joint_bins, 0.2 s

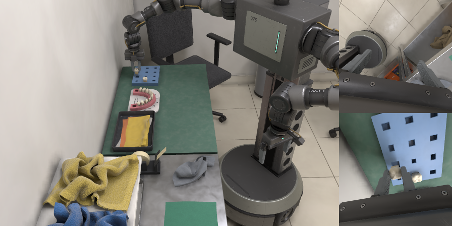R joints 78 73 -102 68 -67 5 33, 412 -678 75, 0 -1 -100, -79 61 0, 26. L joints 101 52 -120 132 -69 -8 -111, 379 328 148, 0 -1 -100, 99 -14 0, 108. Torso joints 760. Base. Camera 1190 850 1096, -42 -65 -63, -82 58 -5

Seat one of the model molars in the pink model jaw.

135 131 131 133 118 125 128 0 128 128 128 128 128 128 128 250 128 128 128 128
